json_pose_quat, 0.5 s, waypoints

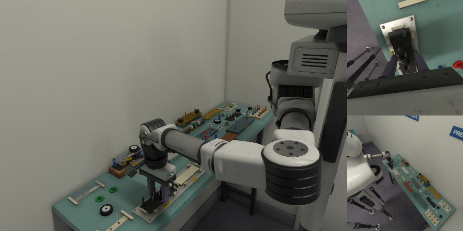R 511 315 829, 1 0 -100, 100 0 1, 45. Base. Camera 85 733 1347, 59 -71 -39, -78 -62 -5
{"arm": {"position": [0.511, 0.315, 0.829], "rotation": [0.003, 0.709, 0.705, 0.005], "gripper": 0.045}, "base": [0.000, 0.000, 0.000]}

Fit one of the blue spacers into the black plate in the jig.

{"arm": {"position": [0.511, 0.315, 0.834], "rotation": [0.003, 0.709, 0.705, 0.006], "gripper": 0.060}}
